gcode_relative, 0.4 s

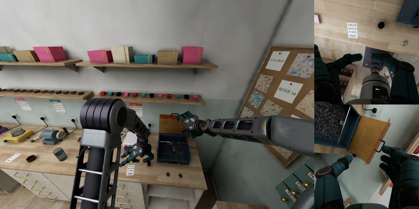R 793 -175 493, 76 21 -62, 49 45 75, 106, tips 0 -69 232, 37 66 234, 0 66 234, -37 66 234. L 586 196 224, -2 11 -99, 18 -98 -12, 28, tips 0 30 208, 37 -164 207, 0 -27 211, -37 -164 207. Camera 67 7 1116, 86 8 -51, 9 -100 0

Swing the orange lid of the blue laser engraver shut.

T1 G91 G1 X50.8 Y35.7 Z-24.0 A8.3 B-3.8 C-11.8 S105.7
T2 G91 G1 X0.1 Y0.0 Z0.0 A0.0 B0.0 C0.0 S28.2
